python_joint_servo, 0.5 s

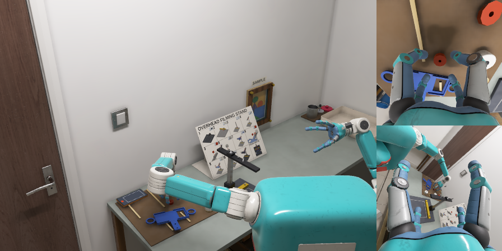R joints 54 33 -2 105 125 -80 58, 391 -106 405, -28 96 -7, 96 28 1, 126, tips 0 -73 123, 72 0 123, 0 72 123, -72 0 123. L joints 62 85 -74 82 -82 73 -2, 454 547 50, -2 1 -100, 98 -21 -2, 61, tips 0 37 123, 37 0 123, 0 -38 123, -38 0 123. Torso joints 365. Base. Camera -1064 450 1253, 88 0 -47, -1 -100 -3
right.servo_j([0.937, 0.575, -0.034, 1.829, 2.175, -1.396, 1.010])
right.gripper.move(0.126)
right.move_thumb(0.000, -0.073, 0.123)
right.move_index(0.072, 0.000, 0.123)
right.move_middle(0.000, 0.072, 0.123)
right.move_ring(-0.072, 0.000, 0.123)
left.servo_j([1.082, 1.491, -1.290, 1.439, -1.437, 1.272, -0.043])
left.gripper.move(0.061)
left.move_thumb(0.000, 0.037, 0.123)
left.move_index(0.037, 0.000, 0.123)
left.move_middle(0.000, -0.038, 0.123)
left.move_ring(-0.038, 0.000, 0.123)
torso.move(0.365)
base.move(0.000, 0.000, 0.000)

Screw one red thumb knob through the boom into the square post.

left.servo_j([1.047, 1.477, -1.294, 1.433, -1.442, 1.219, -0.044])
left.gripper.move(0.045)
left.move_thumb(0.000, 0.027, 0.123)
left.move_index(0.028, 0.000, 0.123)
left.move_middle(0.000, -0.029, 0.123)
left.move_ring(-0.031, 0.000, 0.123)
